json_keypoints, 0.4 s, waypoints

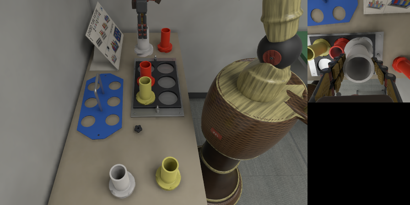R 170 -622 305, 1 1 -100, -56 -83 -1, 64. Base. Camera 700 205 895, -38 -51 -77, -81 59 1
{"arm": {"points": [169.2, -623.2, 425.3, 193.7, -587.9, 305.7, 146.4, -657.0, 304.9]}, "base": [0.0, 0.0, 0.000]}

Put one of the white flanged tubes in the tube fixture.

{"arm": {"points": [141.9, -641.1, 312.0, 163.3, -610.2, 192.1, 121.0, -671.9, 192.0]}}
